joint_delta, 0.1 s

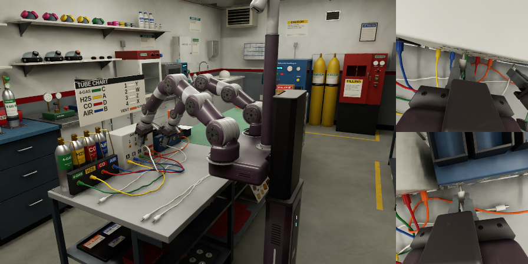R joints 1 56 4 81 2 15 -3, 638 -202 64, 41 0 -91, 0 -100 0, 15. L joints -18 55 -4 77 -6 27 23, 640 17 135, 41 -8 -91, 0 -100 9, 14. Torso joints 755. Base. Camera -385 1137 623, 49 -83 -28, -86 -50 -2

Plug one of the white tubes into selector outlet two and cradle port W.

R500507496489499507501485 L501509497487502506498486 B500500500
